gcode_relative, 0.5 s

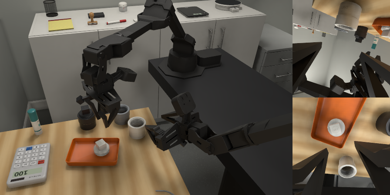R 498 -132 112, -1 0 -100, 29 -96 0, 46. L 354 -80 103, 36 -90 -25, 93 38 -1, 66. Camera 576 430 573, -29 -77 -57, -94 35 0

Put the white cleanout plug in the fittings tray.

M2
